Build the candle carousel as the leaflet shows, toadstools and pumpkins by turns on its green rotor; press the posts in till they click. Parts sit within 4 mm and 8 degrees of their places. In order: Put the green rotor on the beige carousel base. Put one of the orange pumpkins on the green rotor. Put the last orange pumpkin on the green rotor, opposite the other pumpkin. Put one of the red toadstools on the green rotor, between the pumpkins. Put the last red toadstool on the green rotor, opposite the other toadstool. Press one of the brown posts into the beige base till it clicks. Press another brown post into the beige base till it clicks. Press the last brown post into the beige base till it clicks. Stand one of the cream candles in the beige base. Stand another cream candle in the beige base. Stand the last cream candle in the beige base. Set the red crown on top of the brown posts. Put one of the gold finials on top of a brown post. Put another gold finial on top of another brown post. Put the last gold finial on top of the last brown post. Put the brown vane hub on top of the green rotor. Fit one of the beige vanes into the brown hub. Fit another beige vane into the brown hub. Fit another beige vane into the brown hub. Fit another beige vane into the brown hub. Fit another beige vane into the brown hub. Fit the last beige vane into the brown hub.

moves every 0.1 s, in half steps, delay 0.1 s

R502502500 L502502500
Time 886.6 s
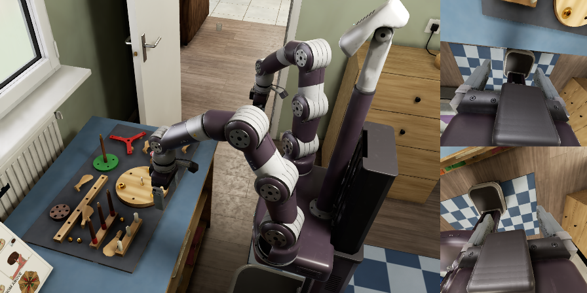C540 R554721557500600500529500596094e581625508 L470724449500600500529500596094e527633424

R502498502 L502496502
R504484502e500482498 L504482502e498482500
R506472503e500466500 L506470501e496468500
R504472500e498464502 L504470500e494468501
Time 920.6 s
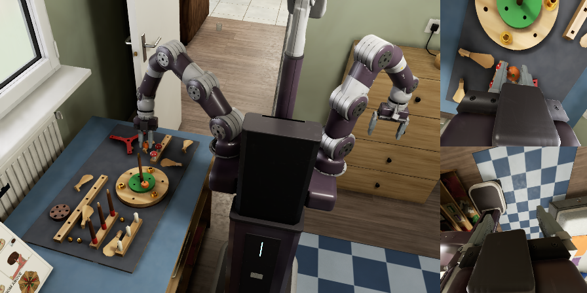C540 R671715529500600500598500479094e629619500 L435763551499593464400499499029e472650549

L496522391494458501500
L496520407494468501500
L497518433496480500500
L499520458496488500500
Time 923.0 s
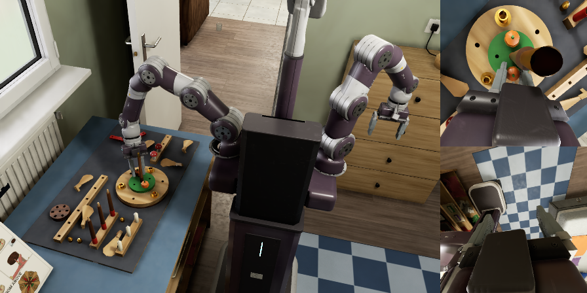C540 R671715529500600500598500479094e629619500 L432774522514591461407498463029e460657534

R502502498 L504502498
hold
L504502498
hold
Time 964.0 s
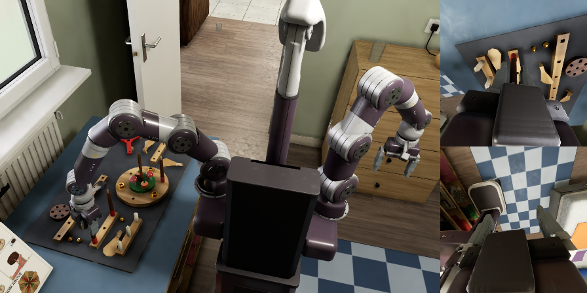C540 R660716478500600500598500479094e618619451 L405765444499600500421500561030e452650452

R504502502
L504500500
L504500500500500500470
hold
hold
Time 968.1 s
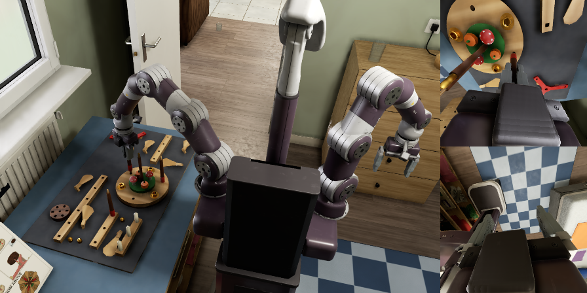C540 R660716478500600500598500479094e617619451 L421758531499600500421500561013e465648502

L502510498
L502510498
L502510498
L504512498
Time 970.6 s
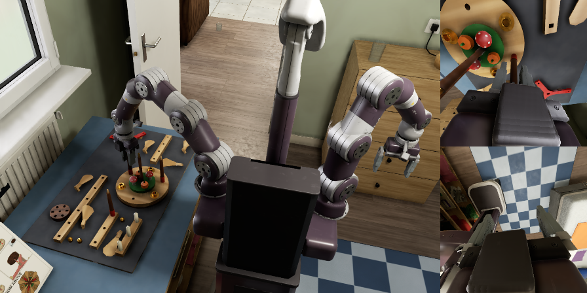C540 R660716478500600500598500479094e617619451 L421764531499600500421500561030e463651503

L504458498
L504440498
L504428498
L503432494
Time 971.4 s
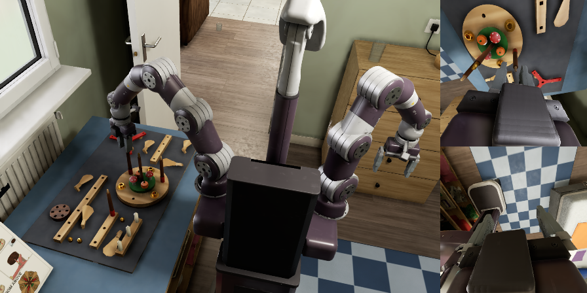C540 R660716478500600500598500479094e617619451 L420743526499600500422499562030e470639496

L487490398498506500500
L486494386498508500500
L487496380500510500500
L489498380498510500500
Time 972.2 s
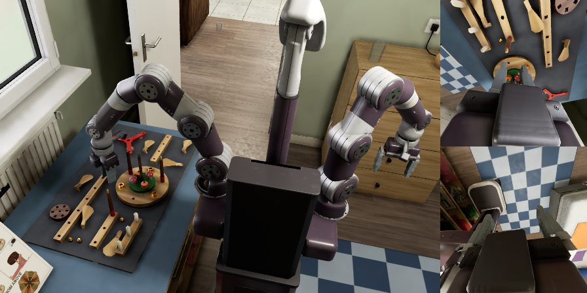C540 R660716478500600500598500479094e617619451 L415741482499600501429499571030e470633473

R504504500 L500518468498502500500
L502512486
L502506496
L504502498
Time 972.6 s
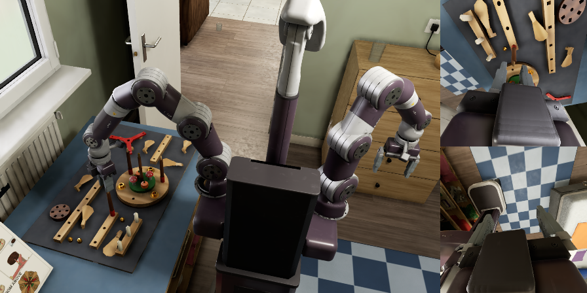C540 R660716478500600500598500479094e617619451 L414744476500600500430500572030e468634470

hold
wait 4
L504500502
hold
hold
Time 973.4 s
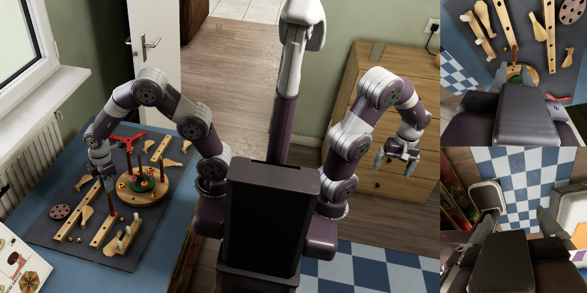C540 R660716478500600500598500479094e617619451 L414744476500600500430500572030e468634470

hold
L504518500
L504538500
L502554500
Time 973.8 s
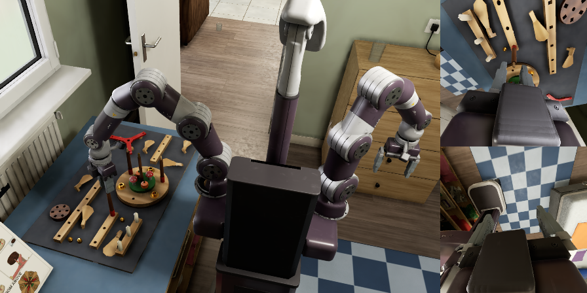C540 R660716478500600500598500479094e617619451 L414747476500600500430500572030e467635470

L502562498
L502560498
L504554498
L504540500
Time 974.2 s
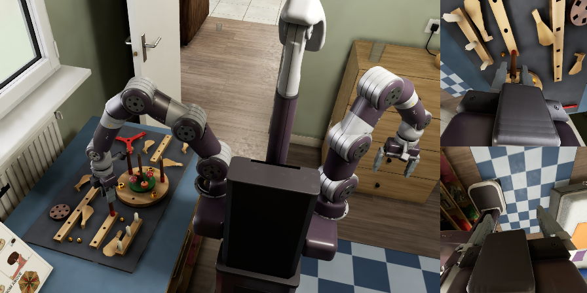C540 R660716478500600500598500479094e617619451 L414760476500600500430500572030e460642471

L504528500498500502500
L504514498
hold
hold
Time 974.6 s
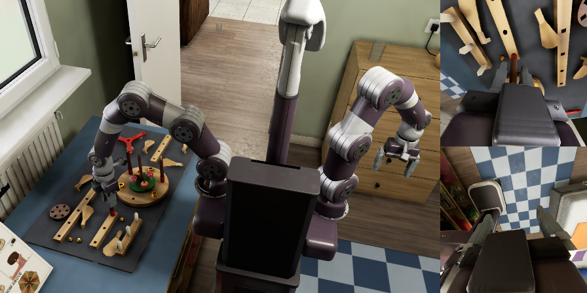C540 R660716478500600500598500479094e618619451 L414765476500600499430501572030e456646472

L504500500
L504500500502500500470
hold
hold
hold
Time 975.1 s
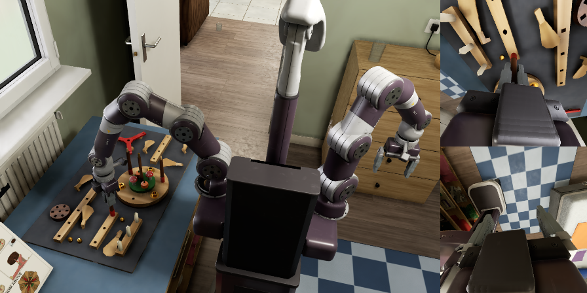C540 R660716478500600500598500479094e617619451 L414765476500600500430500572013e456646471

L502498500
L502484500
L504468500
L508460503
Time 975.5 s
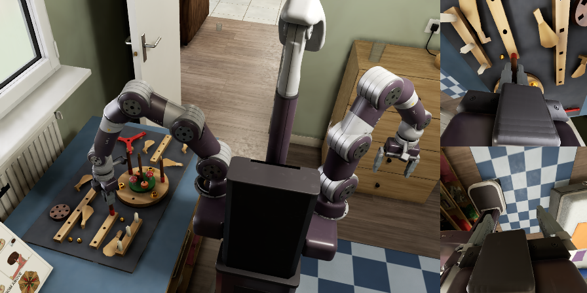C540 R660716478500600500598500479094e617619451 L414762476499600500430500572013e457645471

L511458509500502500500
L521470524500504500500
L536484538500506500500
L546494553500510500500
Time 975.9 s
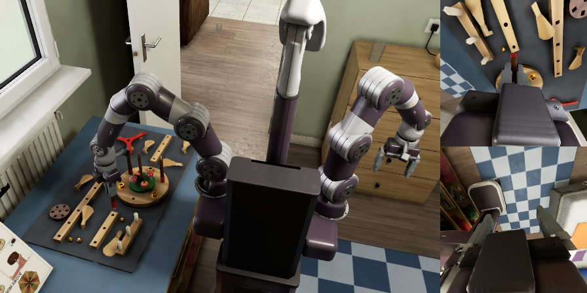C540 R660716478500600500598500479094e617619451 L417755480499600500432500573013e463639472

L552498562500514498500
L550502558500512498500
L543508549502508500500
L531514534502506500500
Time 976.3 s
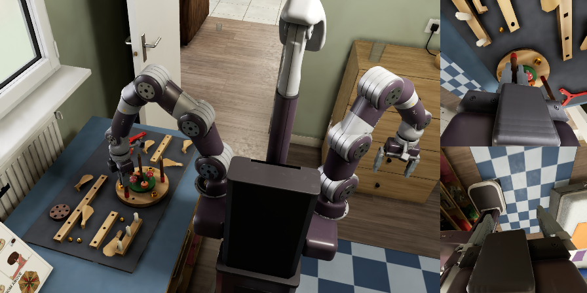C540 R660716478500600500598500479094e617619451 L427755492499600499438500578013e468637479

L520518518
L509512507
L504504502
hold
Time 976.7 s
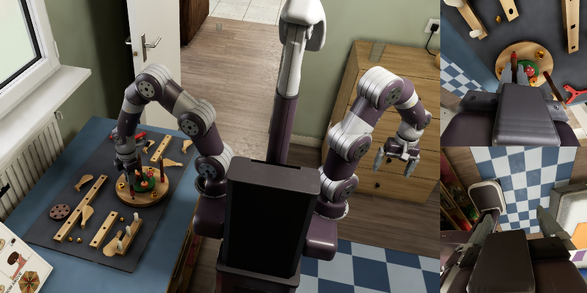C540 R660716478500600500598500479094e617619451 L430757496499600500440500580013e468638483

hold
hold
L502504500
L502508500498500500500
L504510500
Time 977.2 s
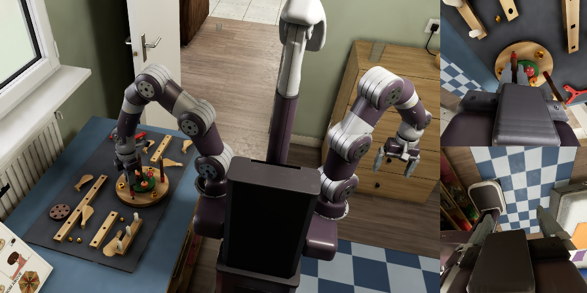C540 R660716478500600500598500479094e617619451 L430758496499600500440500580013e468638483

L504510500
L504510498
L504512498
L504512498
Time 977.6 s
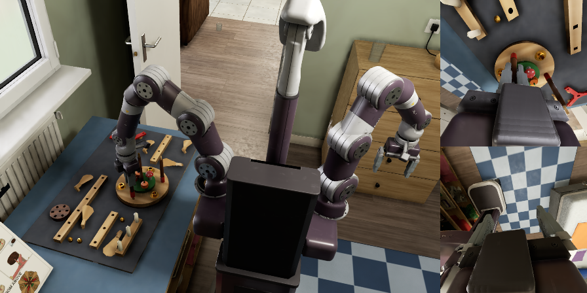C540 R660716478500600500598500479094e617619451 L430760496500600499440501580013e467639484

L502512500
L502512500
L502510498
L504510498
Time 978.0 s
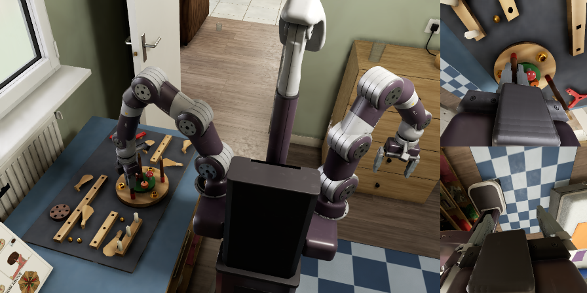C540 R660716478500600500598500479094e617619451 L430763496500600499440501580013e465641484

L504510500
L504514500
L502516500
L502516500
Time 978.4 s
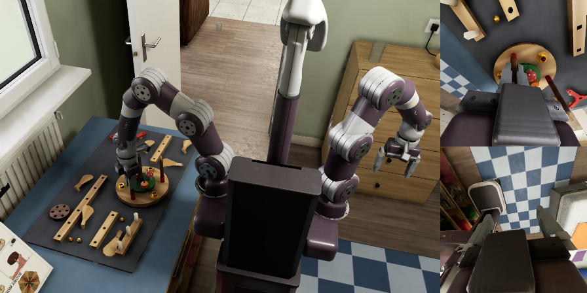C540 R660716478500600500598500479094e617619451 L430763496499600499440500580013e465642485

R502502500 L502502500500500500500
hold
hold
hold
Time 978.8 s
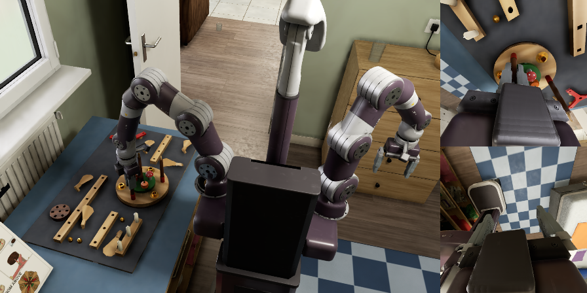C540 R660716478500600500598500479094e617619451 L430763496500600500440500580013e465642484

hold
hold
L504502498
hold
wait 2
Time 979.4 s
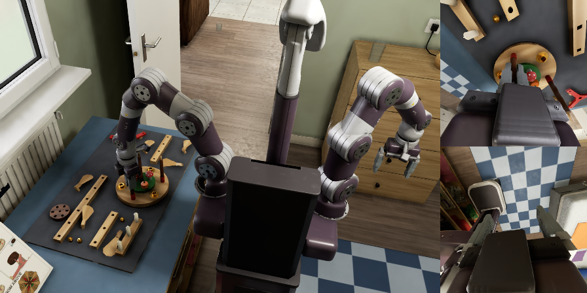C540 R660716478500600500598500479094e617619451 L430763496500600500440500580013e465642484

hold
L504502500500500500517
hold
hold
hold
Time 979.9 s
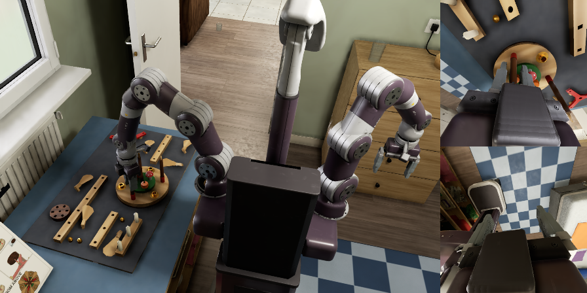C540 R660716478500600500598500479094e617619451 L430764496500600500440500580030e465642484

R504504498 L502488498
L502470498
L502448500
R504502500 L504428500
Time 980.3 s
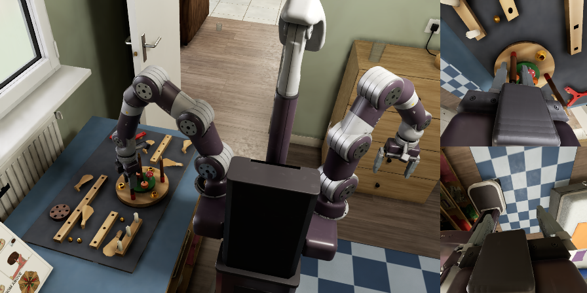C540 R660716477500600500598500479094e618619451 L430759496500600500440500580030e466640484

L504426496
L501436490
L499454472498502498500
L496470447
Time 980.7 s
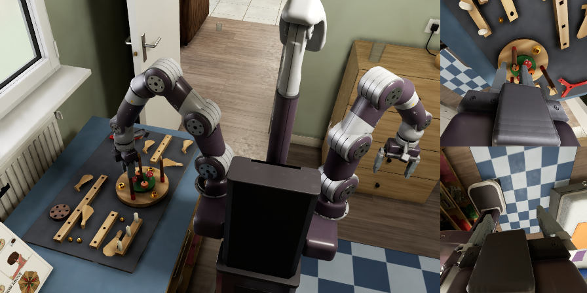C540 R660716477500600500598500479094e617619451 L430744495499600500440500580030e476631479

L493490421500504496500
L497512397503514490500
L502534386504522486500
L505550384504526484500
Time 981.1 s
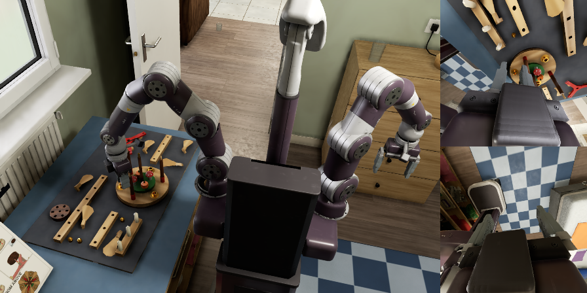C540 R660716477500600500598500479094e617619451 L429744476505600501446501584030e476630471

L508560386506528483500
L510564388506530483500
L510562394506528485500
L508554408505522489500
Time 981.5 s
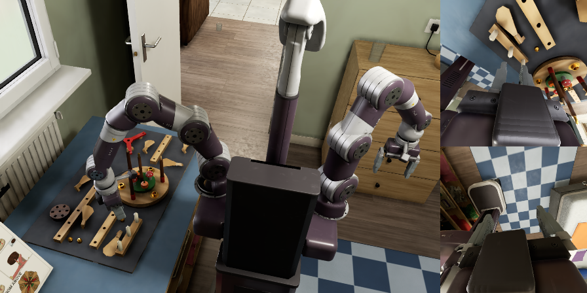C540 R660716477500600500598500479094e617619451 L430756452518598505465502594030e464639457

L506544428505516492500
L505536452501510494500
L505526474
L503514490498502500500
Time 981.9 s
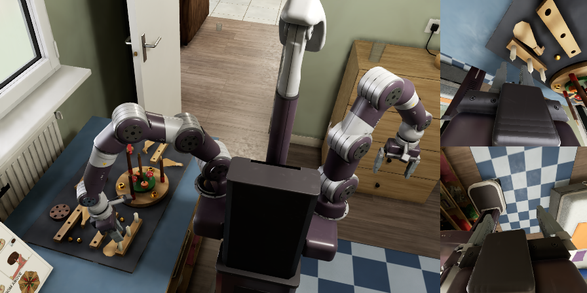C540 R660716477500600501598500479094e618619451 L430765438525597506475500597030e457648447

hold
hold
L504516500500500502500
L504534500
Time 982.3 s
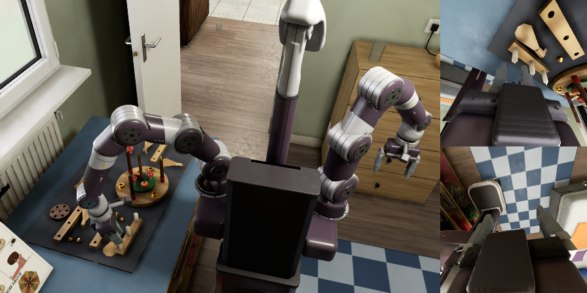C540 R660716477500600500598500479094e617619451 L430766438525597505476501597030e456650446

L502542500
L504542500
L504534500
L504522500
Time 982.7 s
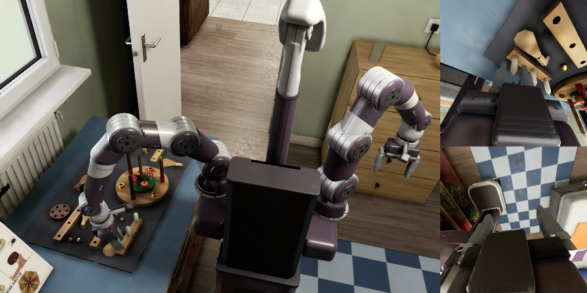C540 R660716477500600500598500479094e617619451 L430775438525597506476501597030e452656444

L504512500
hold
hold
hold
L504500500500500500470
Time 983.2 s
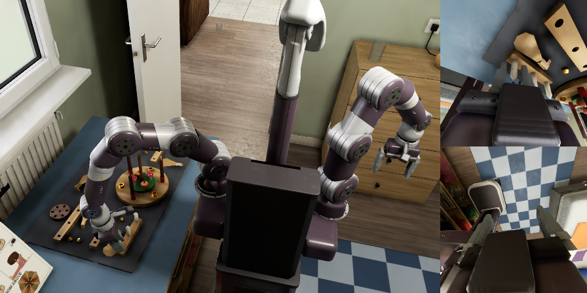C540 R660716477500600500598500479094e617619451 L430777438525597506476501597030e451658444

hold
hold
hold
L502490500
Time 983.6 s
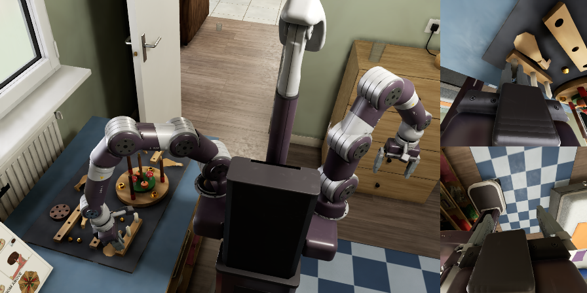C540 R660716477500600500598500479094e617619451 L430777438525597506476501597012e451658444

L504472500
L501460506
L498458516
L494464536502496500500
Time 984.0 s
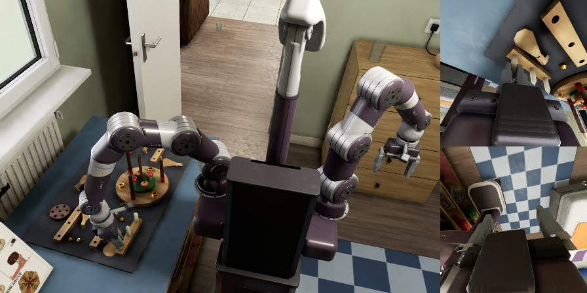C540 R660716477500600501598500479094e617619451 L430772438524597505476501597012e453654445

L486472559502490500500
L481478584500484500500
L479482604500478502500
L479486616502474502500
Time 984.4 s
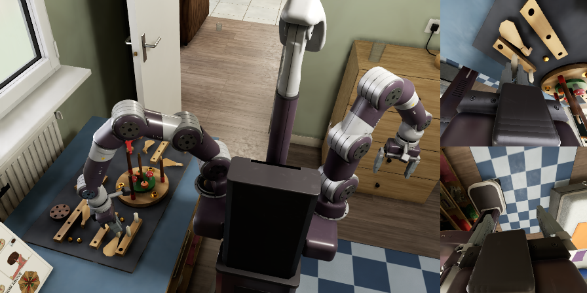C540 R660716477500600501598500479094e617619451 L427765450524597507469501595012e455649453

L481488623504470500500
L483492623504470500500
L483496623502472500500
L485498621502478500500
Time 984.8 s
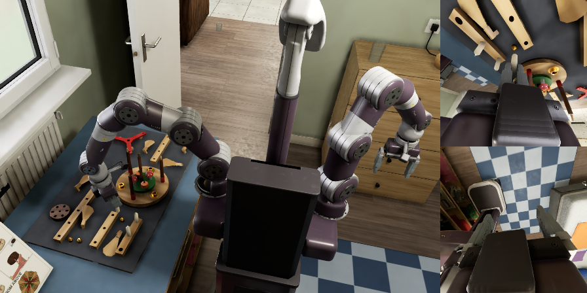C540 R660716477500600500598500479094e617619451 L421763476521597511450501587012e454648467

L487500619504486500500
L490502608
L494504590
L497510566502498500500
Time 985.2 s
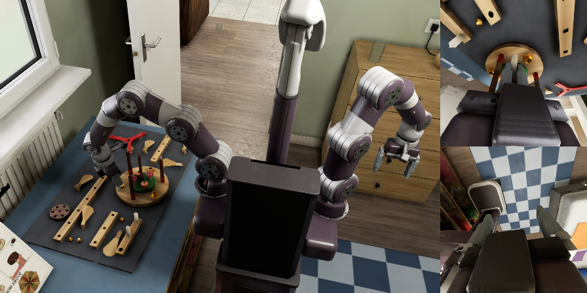C540 R660716477500600500598500479094e618619451 L417762501520597514441501581012e453651481

L499516542
L502516522
hold
hold
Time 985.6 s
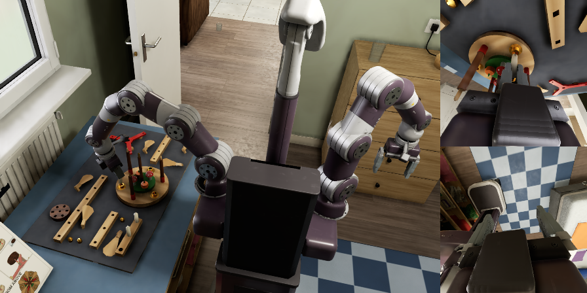C540 R660716477500600500598500479094e618619451 L416765512520597515440501580012e452654487

hold
hold
hold
L502504500
L502510498
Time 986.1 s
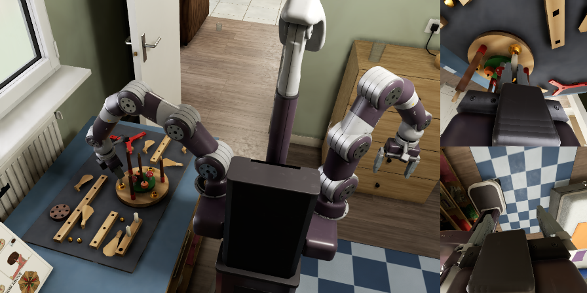C540 R660716477500600500598500479094e618619451 L416765512520597515440500580012e452655487

L504512498
L504510498
L504508498
L504510498
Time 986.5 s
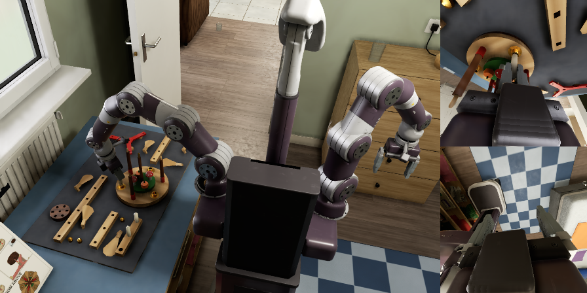C540 R660716477500600500598500479094e618619451 L416767512520597515440500580012e451656487

L504512500
L504512500
L504510498
L504510498
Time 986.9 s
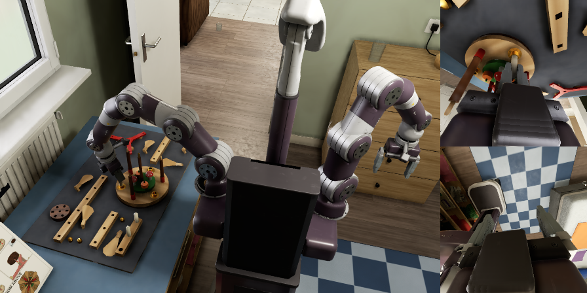C540 R660716477500600500598500479094e618619451 L416770512520597515440500580012e451658488

L504508500
hold
R502504498 L504500498
hold
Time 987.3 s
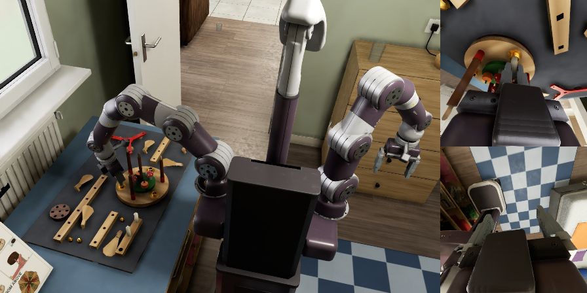C540 R660716477500600500598500479094e618619451 L416771512520597515440500580012e450659488

R504502498
hold
hold
hold
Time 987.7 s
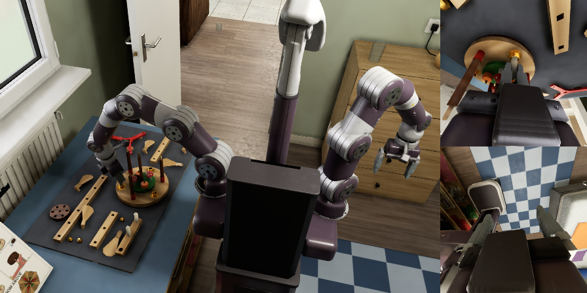C540 R660716477500600500598500479094e618619451 L416771512520597515440500580012e450658488

L504500500500500500518
hold
hold
hold
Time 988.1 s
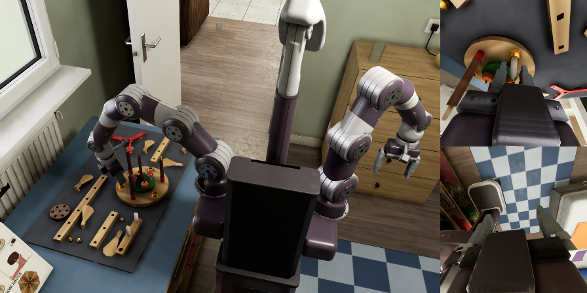C540 R660716477500600500598500479094e618619451 L416771512520597515440500580030e450658488

L502488500
L504470500
L504456496
L501450490
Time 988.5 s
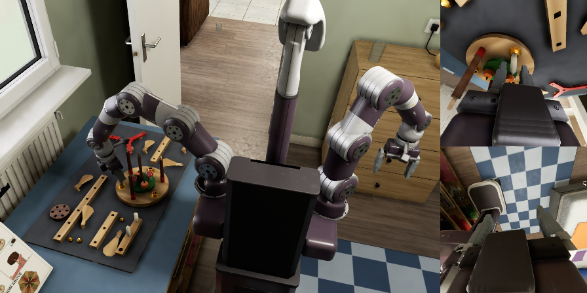C540 R660716477500600500598500479094e618619451 L416767512520597515440500580030e451656487

L501460474
L503476450
L510488425
L523498402
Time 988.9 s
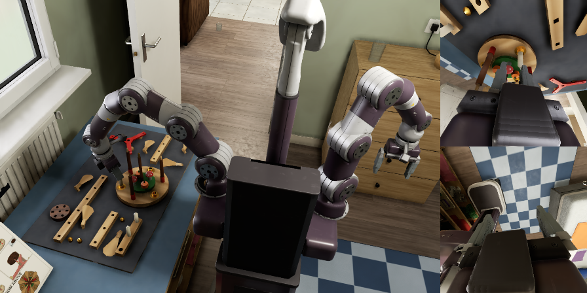C540 R660716477500600500598500479094e618619451 L416759504520597515440500580030e454650483

L534506387
L543510382
L549514383500500500500
L549514385
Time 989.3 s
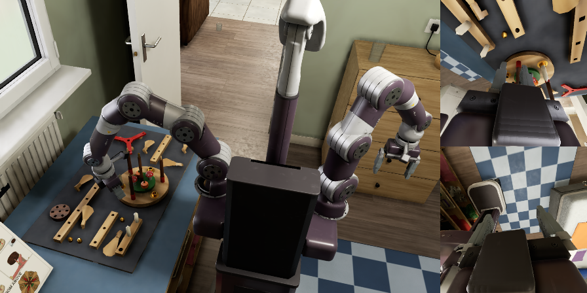C540 R660716477500600500598500479094e618619451 L424760479520597516440499580030e456646470

L546514394
L542516412
L531518435
L523520456
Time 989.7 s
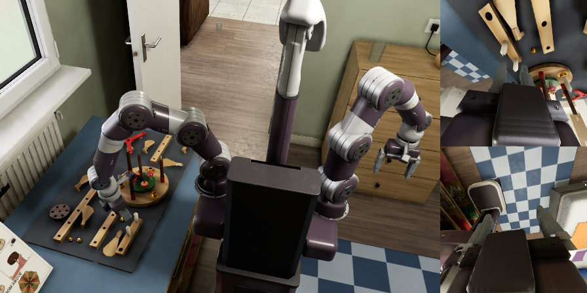C540 R660716477500600500598500479094e617619451 L433763459520597516440499580030e459645456

L515518475
hold
hold
hold
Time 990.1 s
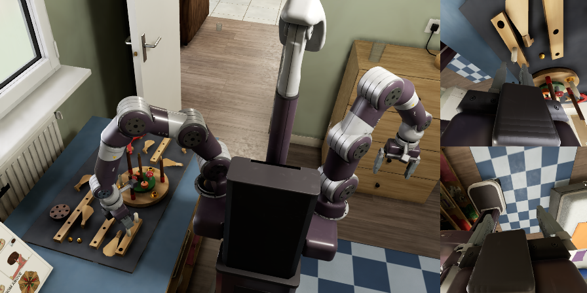C540 R660716477500600500598500479094e617619451 L435766454520597516440500580030e459647452

L504516498
L504534498498500500500
L504544498
L504544500
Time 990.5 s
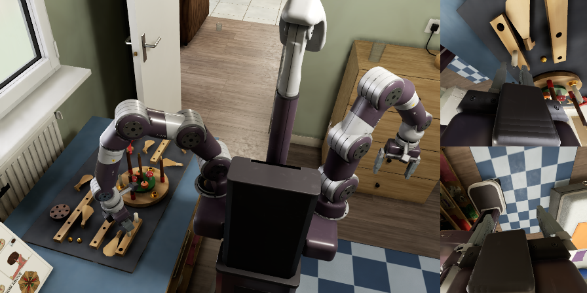C540 R660716477500600500598500479094e617619451 L435771454521597515440501580030e457649451

L504534500500500502500
L504524500
L504512500
hold
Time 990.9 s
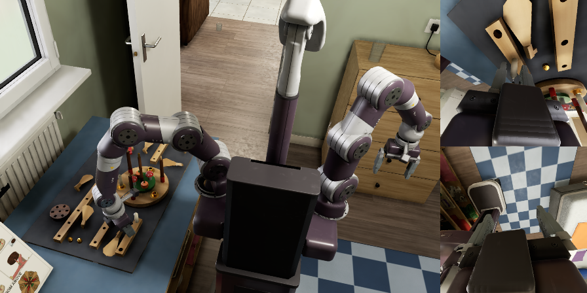C540 R660716477500600500598500479094e617619451 L435777454520597515440501580030e453655451

hold
L502500500500500500470
hold
hold
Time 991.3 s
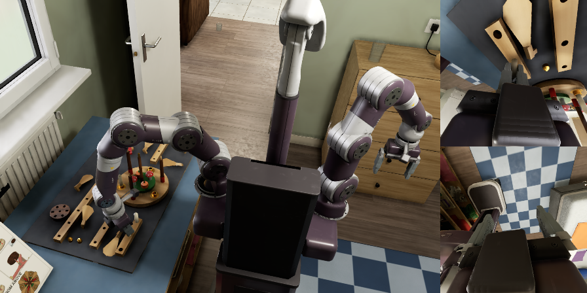C540 R660716477500600500598500479094e617619451 L435777454520597515440501580012e453655451

hold
L504498500
L504480500
L506462501
L517454508
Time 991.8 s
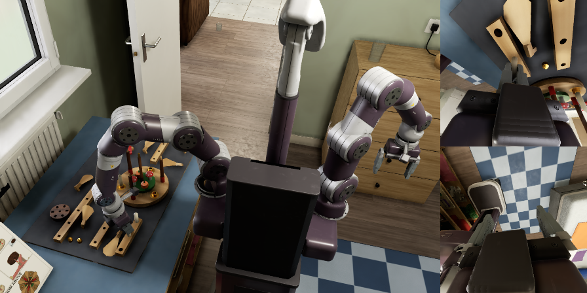C540 R660716477500600500598500479094e617619451 L435774454520597514440501580012e454654451

L530456519
L548460537
L564466559
L562472581
